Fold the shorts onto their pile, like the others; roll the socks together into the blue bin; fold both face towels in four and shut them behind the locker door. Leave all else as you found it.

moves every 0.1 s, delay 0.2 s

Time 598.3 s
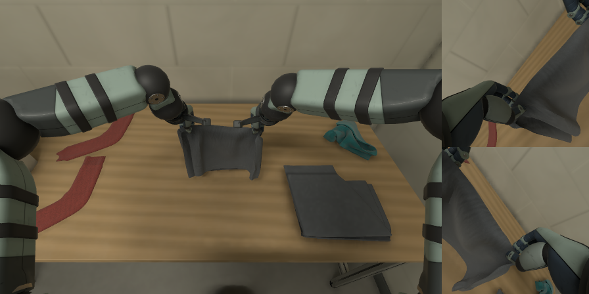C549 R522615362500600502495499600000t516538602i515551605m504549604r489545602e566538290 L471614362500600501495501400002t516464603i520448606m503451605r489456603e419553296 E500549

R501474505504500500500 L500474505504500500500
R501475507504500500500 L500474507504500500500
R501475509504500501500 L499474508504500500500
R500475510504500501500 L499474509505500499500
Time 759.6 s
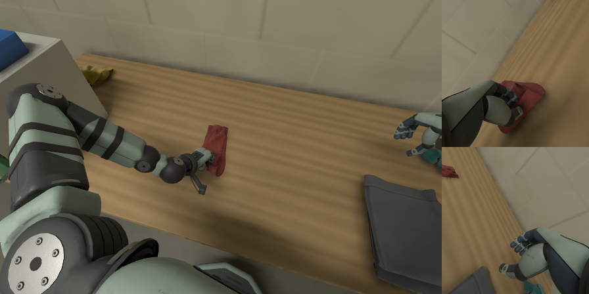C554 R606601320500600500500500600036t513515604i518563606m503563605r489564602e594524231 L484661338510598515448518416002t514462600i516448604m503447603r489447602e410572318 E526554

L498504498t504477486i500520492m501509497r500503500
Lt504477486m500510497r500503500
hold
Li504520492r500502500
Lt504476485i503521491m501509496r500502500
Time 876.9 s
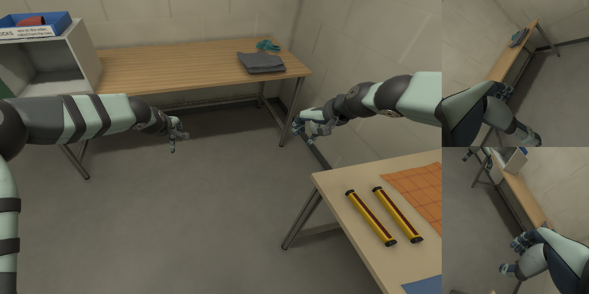C546 R555605356500600500457500590036t513515604i518563606m503563605r489564602e584528271 L458626374501600508490509401081t512511603i518411604m504410605r489410602e422545293 E500546

B507495445
B508494440
B509493435
B509493430
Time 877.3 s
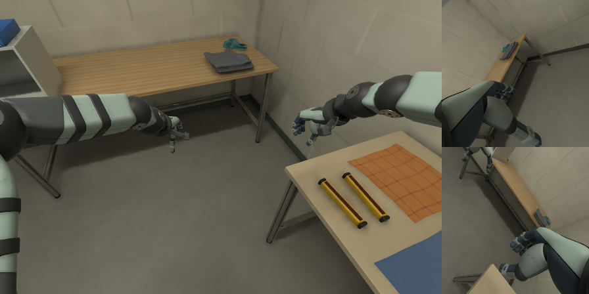C546 R555605356500600500457500590036t513515604i518563606m503563605r489564602e584527271 L458626374501600508490508401081t512511603i518411604m504410605r489410602e422545293 E500546

B510493426
B510492422
B510492420
B510492419
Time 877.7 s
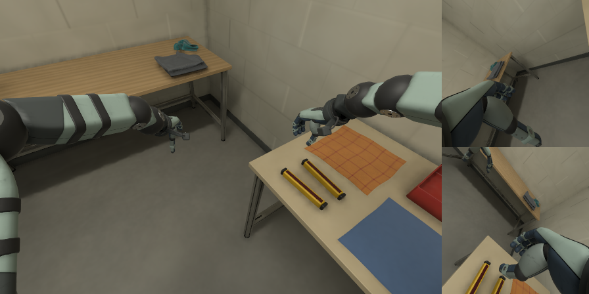C546 R555605356500600500457500590036t513515604i518563606m503563605r489564602e583527270 L458626374501600508490508401081t512511603i518411604m504410605r489410602e422545293 E500546

B511492417
B511491416
B511491416
B511492418
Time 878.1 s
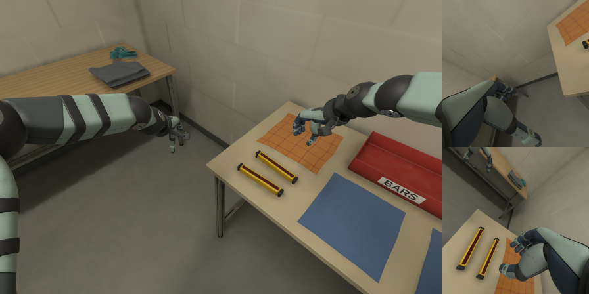C546 R555605356500600500457500590036t513515604i518563606m503563605r489564602e583527271 L458625374501600508490508401081t512511603i518411604m504410605r489410602e422545293 E500546

B511492419
B510492421
B509492424
B509493428
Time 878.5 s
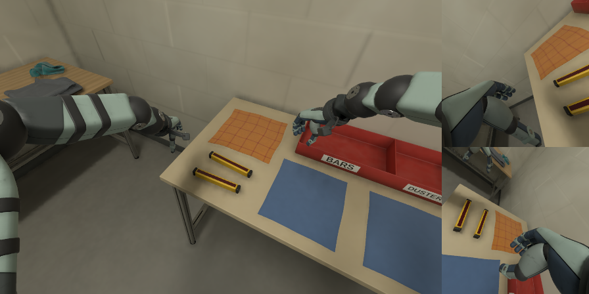C546 R555605356500600500457500590036t513515604i518563606m503563605r489564602e583527270 L458626374501600508490508401081t512511603i518411604m504410605r489410602e421545293 E500546

B509493431
B509494436
B508494441
B507495447
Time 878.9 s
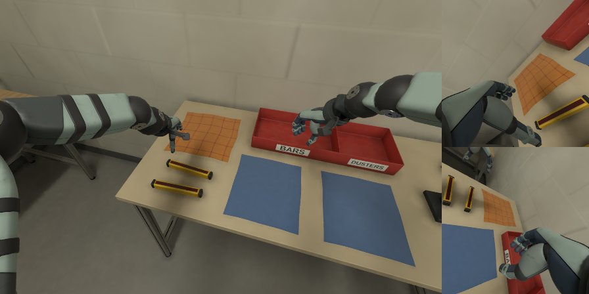C546 R555605356500600500457500590036t513515604i518563606m503563605r489564602e583527271 L458625374501600508490508401081t512511603i518411604m504410605r489410602e421545293 E500546

B506495453
B505496459
B505497466
B504498473
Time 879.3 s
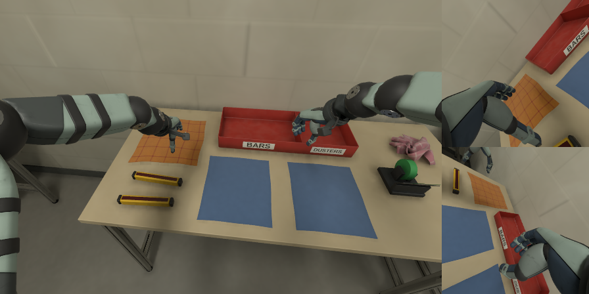C546 R555605356500600500457500590036t513515604i518563606m503563605r489564602e583527270 L458626374501600508490508401081t512511603i518411604m504410605r489410602e421545293 E500546

B503498481
B501499488
hold
hold
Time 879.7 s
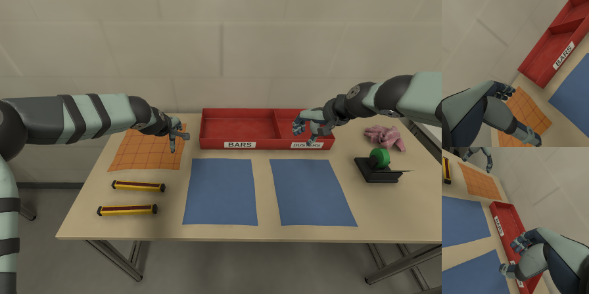C546 R555605356500600500457500590036t513515604i518563606m503563605r489564602e583527271 L458626374501600508491508401081t512511603i518411604m504410605r489410602e421545293 E500546

hold
hold
hold
hold
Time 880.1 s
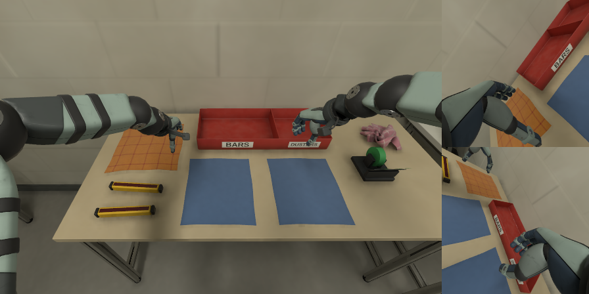C546 R555605356500600500457500590036t513515604i518563606m503563605r489564602e583527271 L458625374501600509490509401081t512511603i518411604m504410605r489410602e422545293 E500546

hold
hold
hold
hold
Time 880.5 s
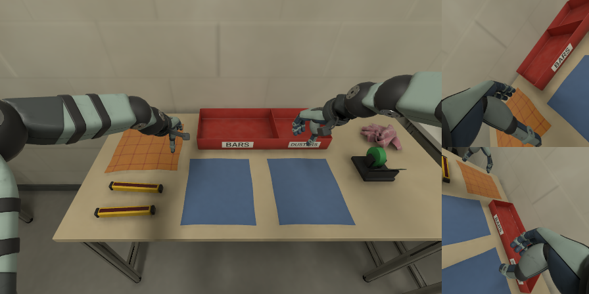C546 R555605356500600500457500590036t513515604i518563606m503563605r489564602e583527271 L458626374501600508490508401081t512511603i518411604m504410605r489410602e421545293 E500546

hold
R500502499 L500502499
R500508499e499511503 L500509499e502511502
R499516499e499519502 L499516499e501519501
R499521499e499523502 L499520499e501523501
R499519499e499521502 L500518499e501522501
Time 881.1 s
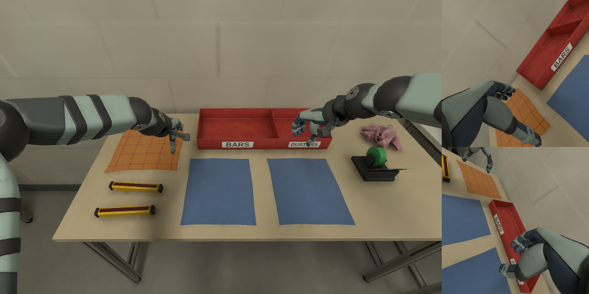C546 R555605356500600500457500590036t513515604i518563606m503563605r489564602e583528271 L458626374501600509490509401081t512511603i518411604m504410605r489410602e422545293 E500546

R500513498e499516502 L500513498e501516501
hold
hold
hold
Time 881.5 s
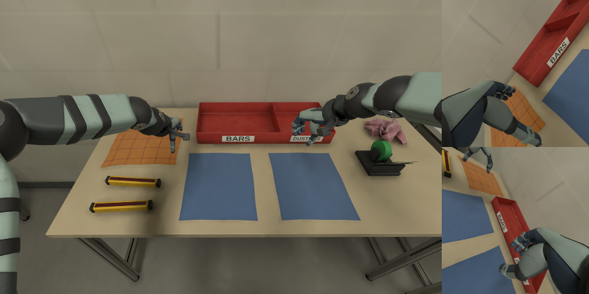C546 R555605356500600500457500590036t513515604i518563606m503563605r489564602e583528271 L458626374501600508490508401081t512511603i518411604m504410605r489410602e421545293 E500546

hold
hold
hold
hold
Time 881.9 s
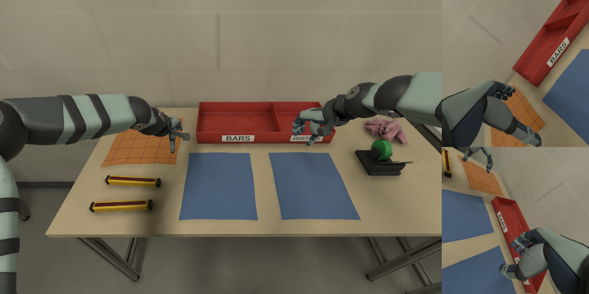C546 R555605356500600500457500590036t513515604i518563606m503563605r489564602e583528271 L458626374501600509491509401081t512511603i518411604m504410605r489410602e421545293 E500546

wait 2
R499502499e498505503 L499502499e502506501
R499509499e498512503 L499510499e502513501
R500518499e499519503 L500518499e502520502
R500524499e500523504 L500524499e502524503
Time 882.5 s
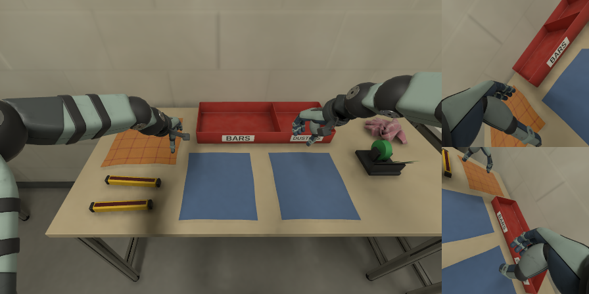C546 R555605356500600500457500590036t513515604i518563606m503563605r489564602e583528271 L458626374501600508491509401081t512511603i518411604m504410605r489410602e421545293 E500546

R500524499e500524504 L500524499e502525503
R499522499e499523503 L500522499e501524502
R499520498e499522503 L500519499e501523501
R500519498e499521502 L499518499e501522501
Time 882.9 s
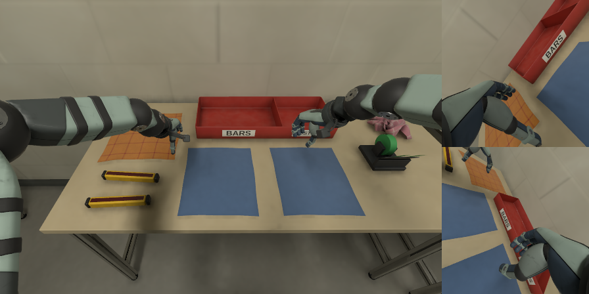C546 R555606356500600500457500590036t513515604i518563606m503563605r489564602e583529271 L458627374501600508490508401081t512511603i518411604m504410605r489410602e422547293 E500546

R500514499e498520501 L499514499e501519500
R500506499e498513500 L499507499e501512499
hold
hold
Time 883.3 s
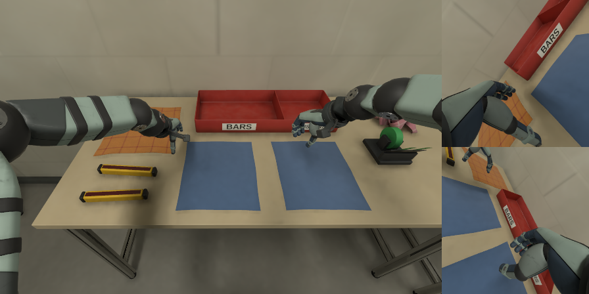C546 R555606356500600500457500590036t513515604i518563606m503563605r489564602e583528271 L458626374501600508490508401081t512511603i518411604m504410605r489410602e422546293 E500546

hold
R499501499 L500500499
hold
Lt500498501i500502501m500503500r500503500
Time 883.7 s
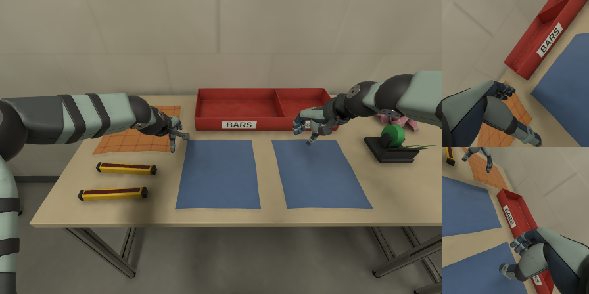C546 R555604356500600500457500590036t513515604i518563606m503563605r489564602e583527271 L458625374501600509490509401081t512511603i518411604m504410605r489410602e422545293 E500546

R496500503500501500500 L501500500t500499500i500501500m500501500r500501500
R490501508 L502500503t500497501i500503501m500503500r500503500
R484502515500503500500 L504500507499500500500m500502500
R479504520500504500500t500501500r500499500 L505500509499499500500i500499500r500501500
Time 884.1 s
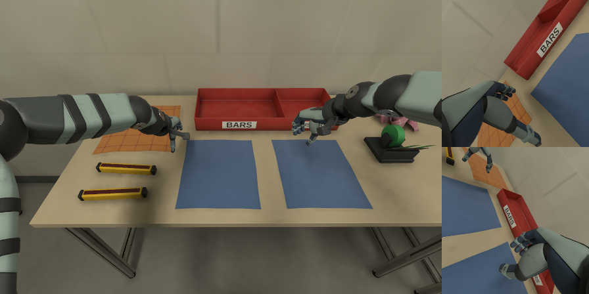C546 R554605357500600500457500590036t513515604i518563606m503563605r489564602e582528272 L459625374501600508491509401081t512510603i518412604m504412605r489412602e422545293 E500546

R476506523500504500500 L506500511499499500500t500496500i500501499m500504500r500503500
R474507524501505500500m500499500 L507500511t500493501r500506500
R474508523501505500500 L507500510499499500500t500499500i500497499m500501500r500501500
R475509522501505500500i500499500 L507500510t500498500i500498499m500503500r500502500
